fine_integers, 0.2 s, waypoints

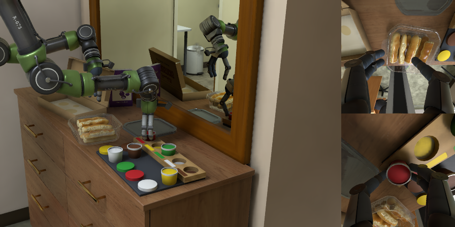R 584 -280 952, 0 0 -100, -68 -74 0, 42, tips 0 -30 145, 12 30 146, -12 30 146. L 505 -32 1052, -1 -4 -100, -19 -98 4, 58, tips 0 38 146, 12 -37 146, -12 -37 147. Base. Camera -336 -1530 1588, 60 73 -34, 78 -63 2
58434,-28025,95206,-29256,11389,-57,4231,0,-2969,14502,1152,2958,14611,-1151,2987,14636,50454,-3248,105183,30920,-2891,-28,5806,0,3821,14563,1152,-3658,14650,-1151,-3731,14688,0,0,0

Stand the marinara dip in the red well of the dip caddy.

58434,-28077,95208,-29256,11389,-55,4767,0,-3300,14528,1151,3249,14625,-1152,3326,14648,50441,-3251,105183,30923,-2891,-34,5837,0,3875,14558,1151,-3656,14653,-1151,-3789,14684,0,6,3
